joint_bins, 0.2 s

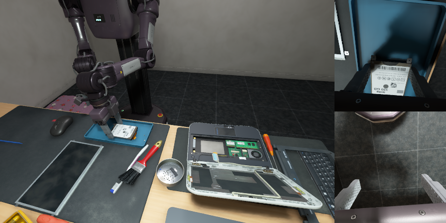R joints 14 -7 -37 91 10 -106 28, 442 32 741, 0 0 -100, 0 100 0, 110. L joints 35 4 -13 68 6 -104 93, 613 221 769, 0 17 -99, -100 0 0, 69. Torso joints 653. Camera 1023 550 1227, -75 -20 -63, -23 97 -4

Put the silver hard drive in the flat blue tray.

128 128 128 128 128 128 128 255 128 128 128 128 128 128 128 191 128
